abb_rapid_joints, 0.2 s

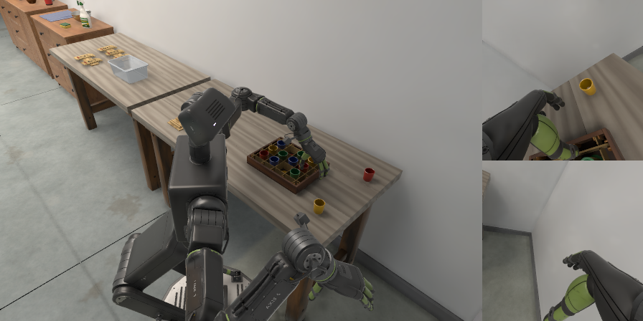R joints -12 86 57 116 91 -98 22, 349 -431 292, 0 0 -100, 100 0 0, 96, tips 15 -12 123, 21 106 124, 4 106 125, -13 107 122, -28 104 102. L joints 96 69 -95 117 86 -54 9, 453 226 109, 0 2 -100, -76 65 1, 78, tips 15 0 124, 23 -93 126, 6 -93 125, -10 -40 66, -21 -39 59. Torso joints 339. Base. Camera 111 -837 1012, 3 79 -62, 100 -5 0
T_ROB_R: MoveAbsJ [-11.9,85.7,56.7,115.6,90.9,-98.2,22.3], vmax, fine, tool0;
T_ROB_R: g_MoveTo 96.0;
T_ROB_R: Set_thumb [15.0,-12.0,123.1];
T_ROB_R: Set_index [21.1,105.6,124.2];
T_ROB_R: Set_middle [3.9,106.3,125.3];
T_ROB_R: Set_ring [-12.5,106.7,121.6];
T_ROB_R: Set_little [-28.1,104.4,102.2];
T_ROB_L: MoveAbsJ [96.0,68.6,-95.3,116.7,86.4,-53.5,8.8], vmax, fine, tool0;
T_ROB_L: g_MoveTo 77.9;
T_ROB_L: Set_thumb [14.7,-0.4,124.3];
T_ROB_L: Set_index [23.4,-93.4,125.5];
T_ROB_L: Set_middle [6.2,-93.2,124.9];
T_ROB_L: Set_ring [-9.9,-40.2,66.0];
T_ROB_L: Set_little [-21.2,-39.0,59.4];
Set_torso [339.0];
Set_base [0.0,0.0,0.0];

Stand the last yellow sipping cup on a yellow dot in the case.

T_ROB_R: MoveAbsJ [-11.7,86.2,56.9,115.2,91.2,-98.3,22.3], vmax, fine, tool0;
T_ROB_L: MoveAbsJ [98.6,65.4,-98.2,114.4,93.9,-51.6,-1.5], vmax, fine, tool0;
T_ROB_L: Set_thumb [14.8,-0.3,124.3];
T_ROB_L: Set_index [23.5,-93.4,125.6];
T_ROB_L: Set_middle [6.1,-93.9,124.8];
T_ROB_L: Set_ring [-9.9,-40.3,65.5];
T_ROB_L: Set_little [-20.9,-39.0,59.5];
Set_torso [335.9];
Set_base [-0.1,0.1,0.0];
